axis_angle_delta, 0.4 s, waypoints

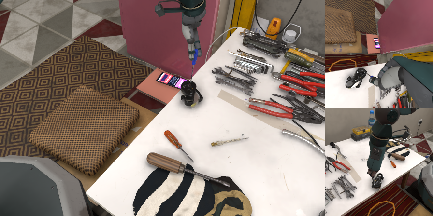R 675 -252 545, -27 -46 -85, 73 47 -49, 0, tips 28 41 123, 18 60 107, 4 48 120. Camera 80 -556 1086, 53 37 -76, 58 -82 0

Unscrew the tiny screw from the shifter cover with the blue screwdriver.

position: 0.4 0.9 -0.3; rotation: -0.20 0.08 0.98 19.0; thumb: -0.7 0.3 -0.1; index: 0.0 0.0 0.0; middle: 0.0 -0.1 0.0
